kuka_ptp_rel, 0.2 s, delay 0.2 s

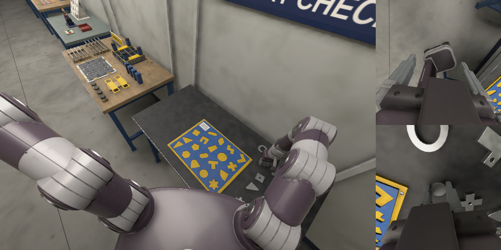R joints 31 60 25 77 1 18 -28, 421 -402 18, 1 0 -100, -6 -100 0, 33. L joints 68 16 29 118 0 16 -11, 168 460 195, 0 0 -100, 84 -54 0, 94. Torso joints 856. Base. Camera 15 10 874, 59 8 -80, 13 -99 0

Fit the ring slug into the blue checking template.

R: PTP_REL {A1 -0.09, A2 -2.14, A3 0.17, A4 1.58, A5 -0.03, A6 0.38, A7 0.13}
R: GRIP(23.7)
L: PTP_REL {A1 0.04, A2 0.02, A3 0.00, A4 -0.02, A5 0.03, A6 0.01, A7 -0.06}
